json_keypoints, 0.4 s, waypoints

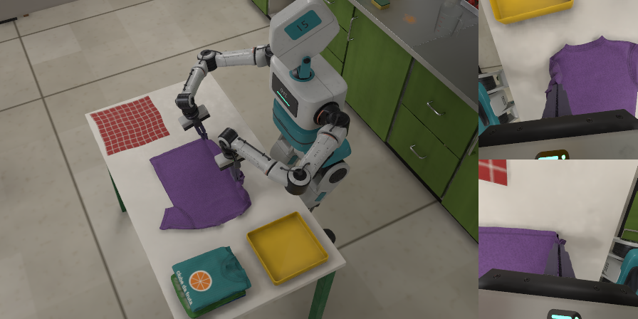R 439 -190 856, -27 0 -96, -96 1 27, 4. L 437 135 917, -12 0 -99, 99 0 -12, 2. Base. Camera 992 1272 2557, -29 -57 -77, -89 45 -1
{"right": {"points": [471.0, -190.2, 971.5, 450.6, -190.2, 852.7, 427.7, -190.1, 859.0]}, "left": {"points": [450.7, 135.1, 1036.0, 447.7, 135.2, 915.6, 425.9, 135.3, 918.1]}, "base": [0.0, 0.0, 0.000]}

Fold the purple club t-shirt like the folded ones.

{"right": {"points": [500.2, -190.9, 965.1, 471.6, -191.0, 847.9, 447.2, -190.8, 856.7]}, "left": {"points": [508.1, 135.8, 1024.1, 504.8, 135.9, 903.8, 484.9, 135.9, 906.0]}, "base": [-0.6, 0.0, 0.000]}
